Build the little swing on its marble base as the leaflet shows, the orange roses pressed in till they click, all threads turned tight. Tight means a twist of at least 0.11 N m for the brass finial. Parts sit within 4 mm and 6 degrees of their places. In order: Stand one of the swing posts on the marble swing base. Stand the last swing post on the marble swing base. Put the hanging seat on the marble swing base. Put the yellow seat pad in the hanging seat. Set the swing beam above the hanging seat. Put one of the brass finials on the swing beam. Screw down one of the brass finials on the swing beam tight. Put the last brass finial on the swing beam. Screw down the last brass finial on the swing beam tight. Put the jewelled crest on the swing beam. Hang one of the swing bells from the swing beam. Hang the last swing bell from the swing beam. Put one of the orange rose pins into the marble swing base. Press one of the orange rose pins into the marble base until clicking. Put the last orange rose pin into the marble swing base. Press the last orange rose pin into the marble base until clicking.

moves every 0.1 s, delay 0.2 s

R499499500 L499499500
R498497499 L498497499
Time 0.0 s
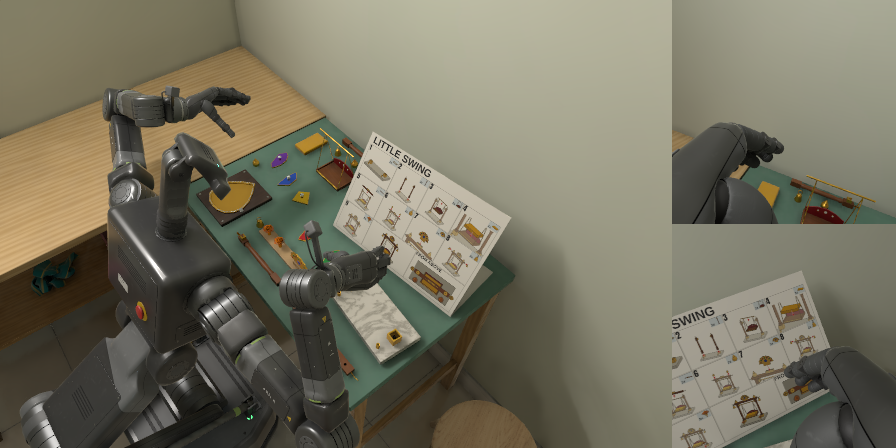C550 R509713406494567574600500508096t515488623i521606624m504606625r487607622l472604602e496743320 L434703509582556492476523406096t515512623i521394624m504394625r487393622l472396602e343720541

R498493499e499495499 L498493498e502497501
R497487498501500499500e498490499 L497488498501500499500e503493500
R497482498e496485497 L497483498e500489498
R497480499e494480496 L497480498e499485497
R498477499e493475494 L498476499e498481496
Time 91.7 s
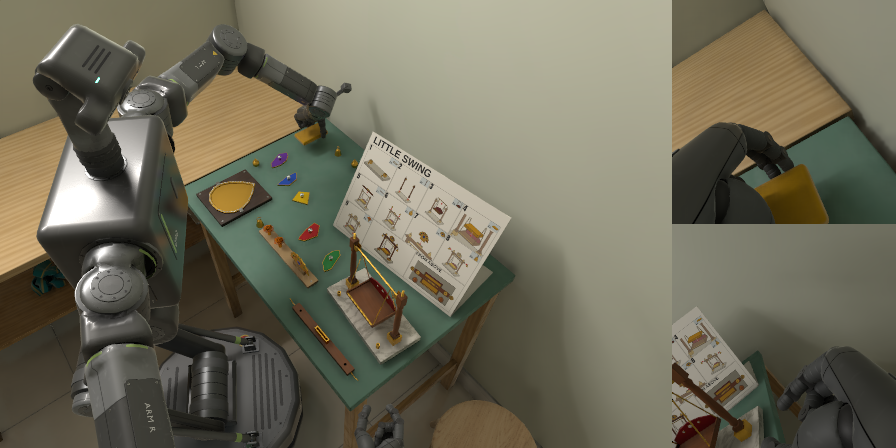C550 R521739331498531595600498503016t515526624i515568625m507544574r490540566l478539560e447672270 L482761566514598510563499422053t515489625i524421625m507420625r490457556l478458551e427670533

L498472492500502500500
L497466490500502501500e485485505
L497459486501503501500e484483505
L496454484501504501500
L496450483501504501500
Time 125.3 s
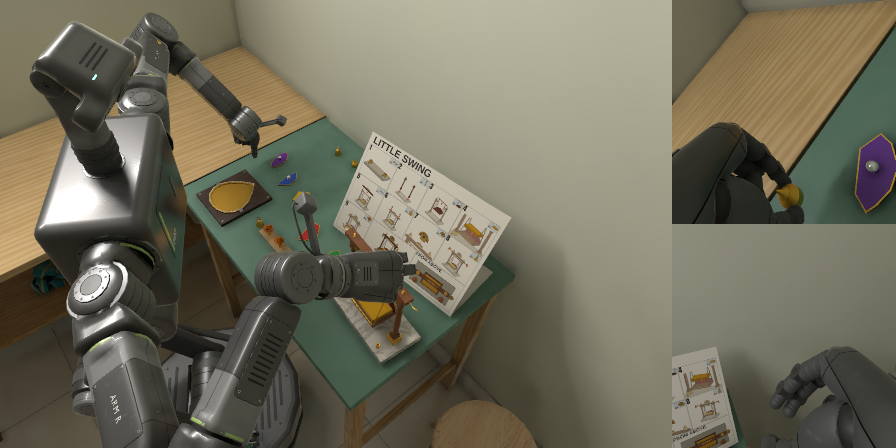C550 R520668367521582554598480492022t515528625i524565626m507565625r490540566l478539560e453655273 L437760537500600500524500403007t515467624i515435625m506455564r490458557l478458552e385665537

L536487478500509500500
L540486475500510500500
L543484472500510500500t502494499r500499500
L544483471500511500500
L544482470500512500500
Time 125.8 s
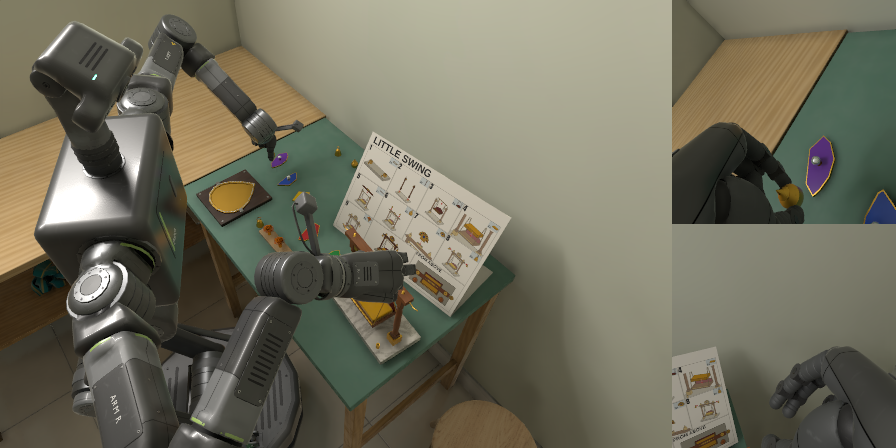C550 R520668367521582554598480492022t515528625i524565626m507565625r490540566l478539560e453655273 L456753526500600500508500400007t515467624i515435625m506455564r490458557l478458552e401667538

L542483469500511500500
L542482468500511500500
L541482467500512500500t501492498i501507499
L539482466500513500500m500500499r500500499
L538481464499513499500i501508498l500500499
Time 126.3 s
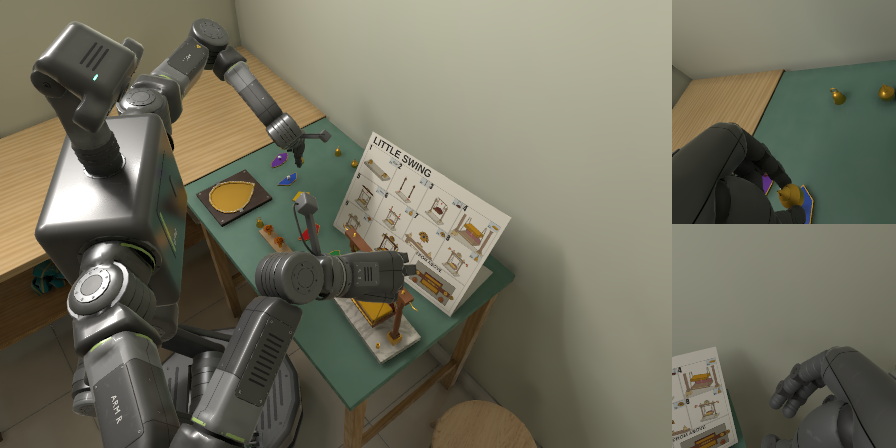C550 R520668367521582554598480492022t515528625i524565626m507565625r490540566l478539560e453655273 L476745511500600500489500401007t516468625i515435625m506455564r490457557l478458552e422668534

L535481464499512499500t500491497i501510497
L534480462500513499500
L531480460500513500500t500490497r500499500
L529480458500514500500
L527479456500514500500t501490497
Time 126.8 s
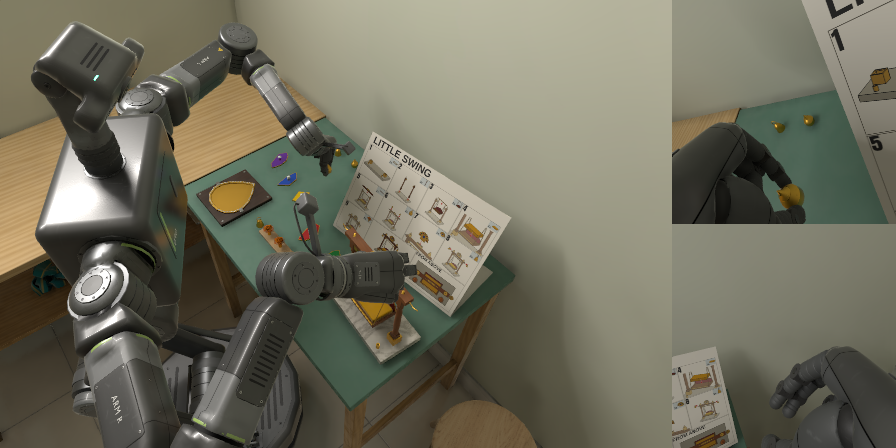C550 R520668367521582554598480492022t515528625i524565626m507565625r490540566l478539560e453655273 L496735492501600500466500406007t516468624i515436625m507455563r490457556l478458551e442666526

L524479455500514499500
L521478454500514499500
L518479453500514500500
L515479452500514500500
L513479452499514499500
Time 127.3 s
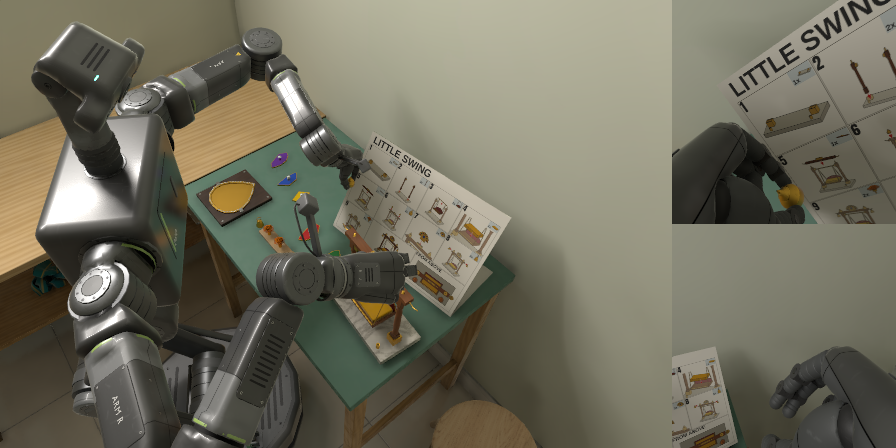C550 R520669366521582554598480492022t515528625i524565626m507565625r490540566l478539560e453655273 L510725468500600500443501418007t516467624i515436625m507455563r490457556l478458551e458662513

L511479451499514499500
L509479452500514500500
L507480454500513500500
L503482458499511500500
L496486463499509499500
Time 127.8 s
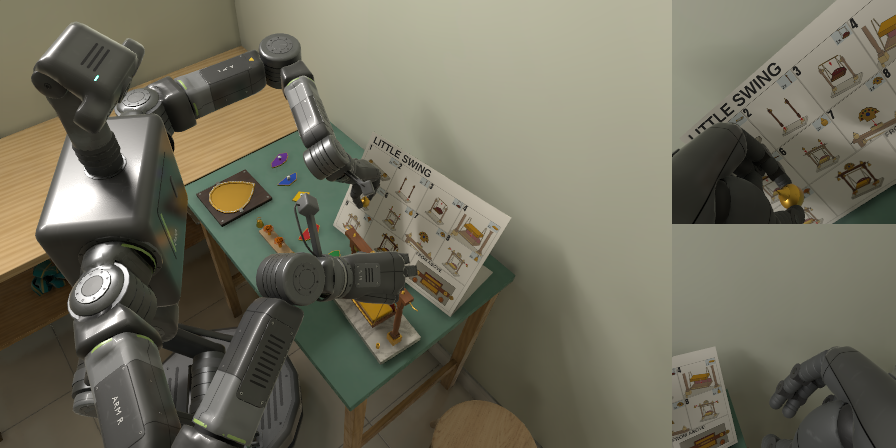C550 R520669366521582554598480492022t515528625i524565626m507565625r490540566l478539560e453655273 L517713439500600500423500437007t516467624i515436625m507455563r490457556l478458551e470657497

L490489469500507499500
L485493477500504500500
L483496484500502500500
L484498489e503493490
L488498492e502491492
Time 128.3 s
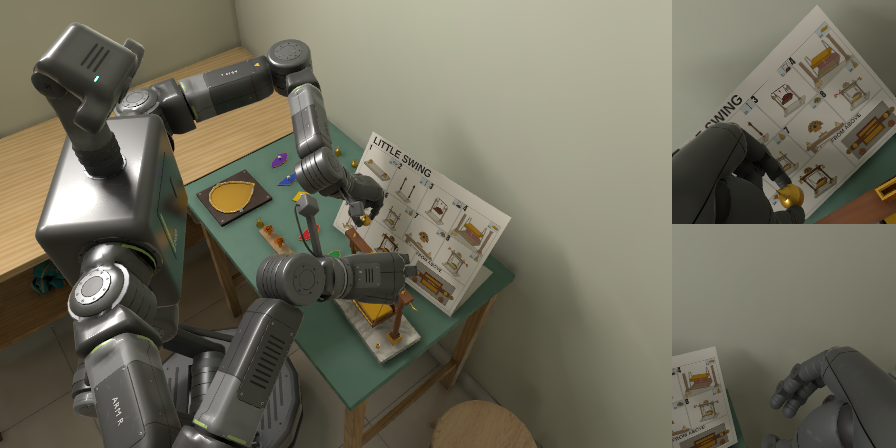C550 R520669366521582554598480492022t515528625i524565626m507565625r490540566l478539560e453655273 L514709424501600500416501445007t516467624i515436625m507455563r490457556l478458551e474654487

L493499497e501494495
L497499500e500497499
hold
hold
hold
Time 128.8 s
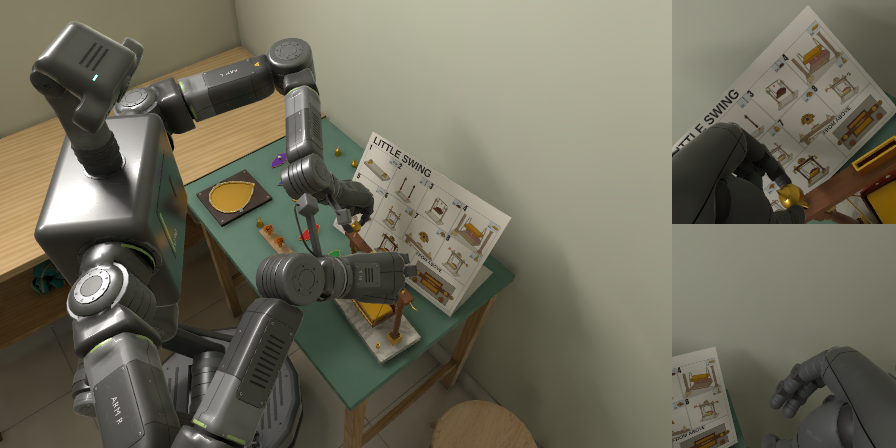C550 R520669366521582554598481492022t515528625i524565626m507565625r490540566l478539560e453655273 L510708421501600500416501446007t516467624i515436625m507455563r490457556l478458551e475651485

hold
L498499501
L497499502
L497499502
hold
hold
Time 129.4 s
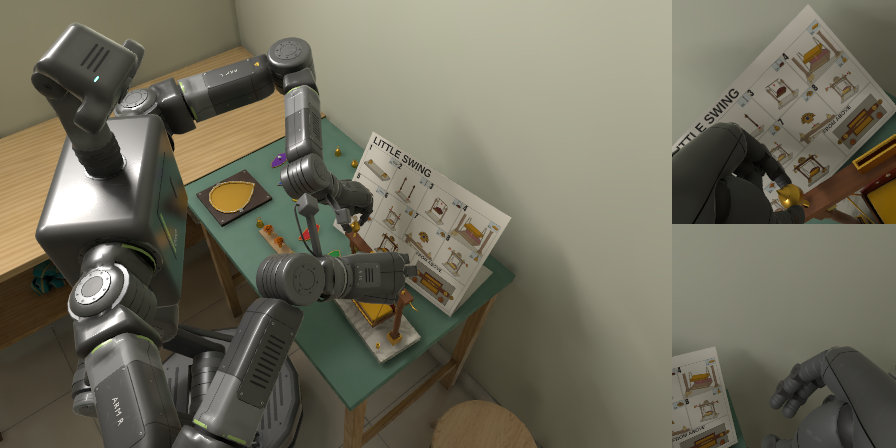C550 R520669366521582554598480492022t515528625i524565626m507565625r490540566l478539560e453655273 L509708422501600500416501445007t516467624i515436625m507455563r490457556l478458551e475651486

hold
L499500501
L499502501
L499504501499500501500
L499505501
L500505501
L500505501
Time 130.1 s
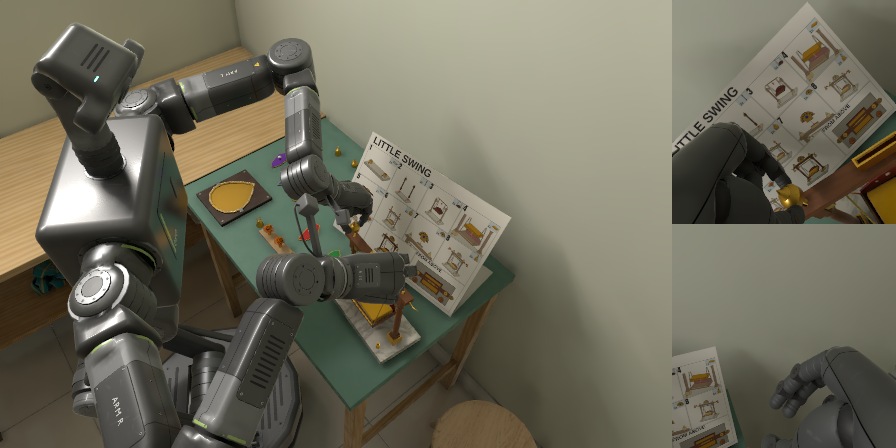C550 R520669366521582554598480492022t515528625i524565626m507565625r490540566l478539560e453655273 L509710422500600499416500446007t516467624i515436625m507455563r490457556l478458551e475652486

L499505501
L499504501
L499504501
L499504501
L498503501
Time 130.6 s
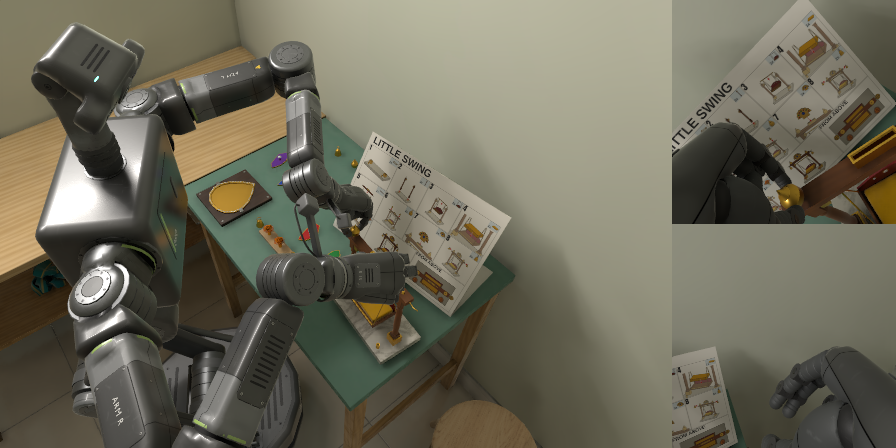C550 R520669366521582554598480492022t515528625i524565626m507565625r490540566l478539560e453655273 L509713422500600499416500445007t516467624i515436625m507455563r490457556l478458551e475654486

hold
Lt500489497i502511497
Lt500487496i502513496
Lt500485496i502515496
Lt501486496i502514496
Lt501496499i501504499m500500501r500500501l500500501
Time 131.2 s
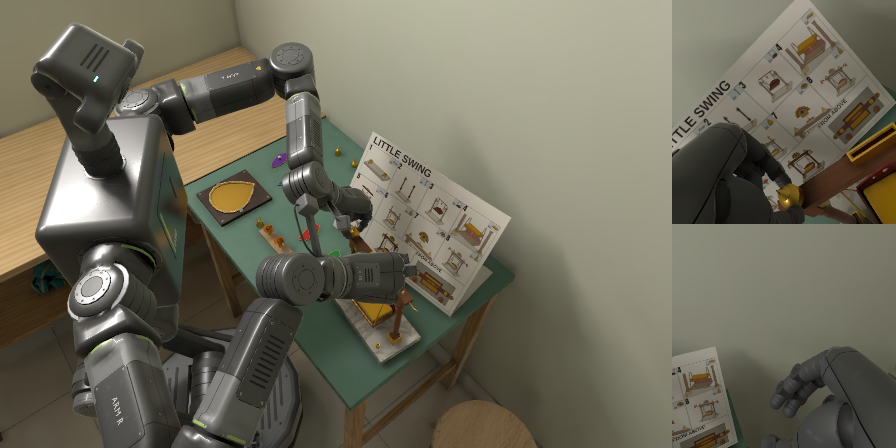C550 R520669366521582554598480492022t515528625i524565626m507565625r490540566l478539560e453655273 L509714422500600499416500445006t515467624i515436625m507455563r490457556l478458551e475654486

Lt500505500i500495500m500500502r500501502l500501502
Lm500500503r500501503
Lt501504500m500500503l501501502
R499499501 Lm500500503r500500502
Lt502501500l501500502
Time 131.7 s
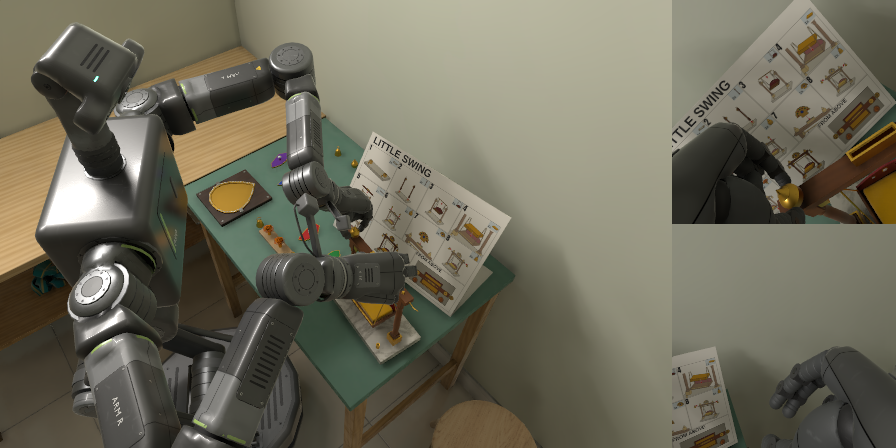C550 R520669366521582554598480492022t515528625i524565626m507565625r490540566l478539560e453655273 L509714422500600499416499445012t515471624i515432625m507455565r490458558l478459553e475654486

Lt501498500i500502500m500500502r500500502
Lt501492499i501508499
Lt500485497i501515497
Lt500483496i502517496m500500501
Lt496486496
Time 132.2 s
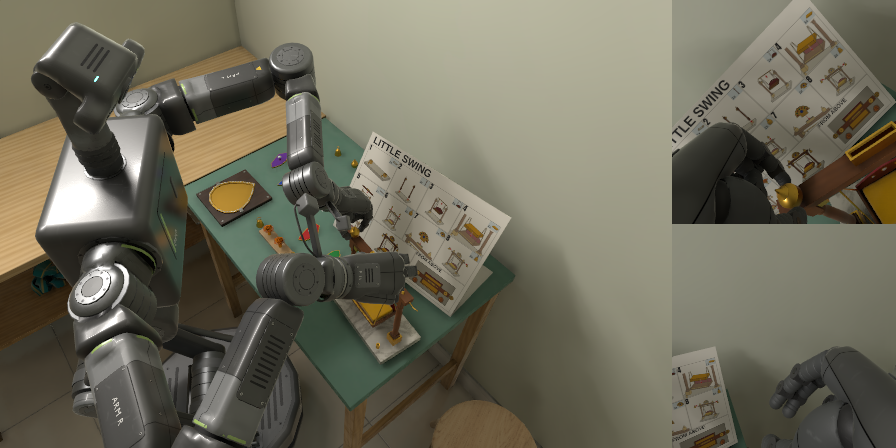C550 R520669366521582554598480492022t515528625i524565626m507565625r490540566l478539560e453655273 L509714422500600499416499446007t517467624i515435625m507456568r490458561l479459555e475654486

Li503515496l500500501
Lt497486495i504515495r500500501
Lt498485496i504516495
Lt499484496i504516495m500500501
L499499500t500483496i503516495
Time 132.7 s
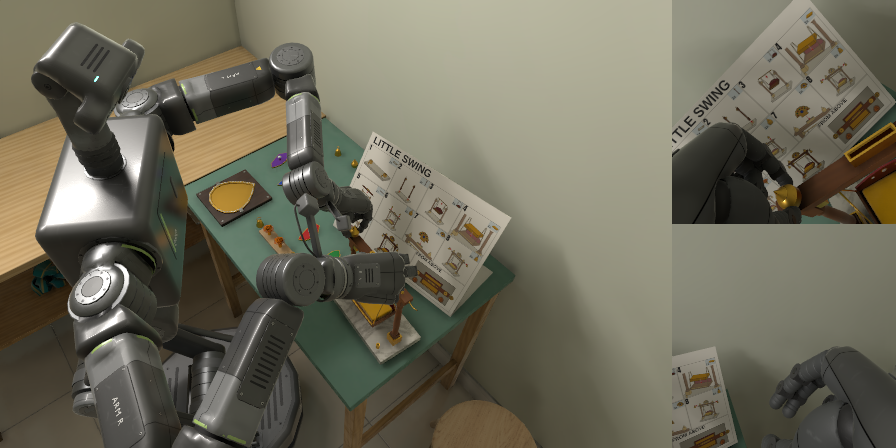C550 R520669366521582554598480492022t515528625i524565626m507565625r490540566l478539560e453655273 L509714422500600499416500445005t511466624i518436625m507456569r490458562l478459556e475654486

Lt501482496i502516495
Li501516495
Lt504483497i499516495
Lt497500500i503501500
Lt495503501i504498500
